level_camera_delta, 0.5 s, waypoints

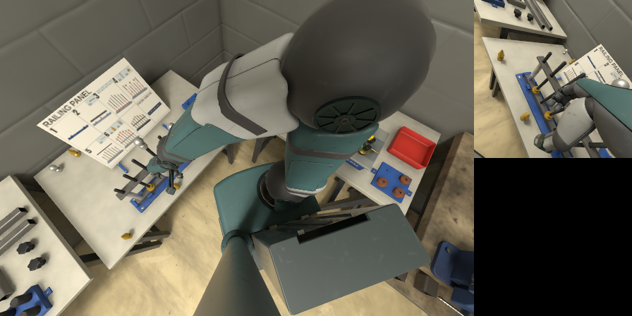R -232 591 166, 13 99 -5, -97 14 22, 55, tips 15 12 124, 24 82 125, 7 82 125. Base. Camera 814, 0 93 36, 100 0 0

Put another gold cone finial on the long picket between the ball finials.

R454635503505496515500t500500500i500500500m500500500 B500500500
